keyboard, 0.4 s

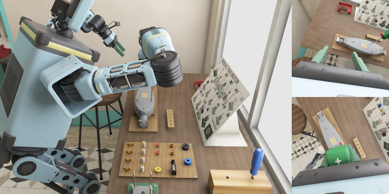R 32 489 1116, 9 94 31, 95 1 -30, 42. L -135 467 1349, 63 77 2, 2 0 -100, 75. Base. Camera 716, 0 49 87, 100 0 0

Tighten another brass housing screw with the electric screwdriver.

R> a14 r23 e1 x10
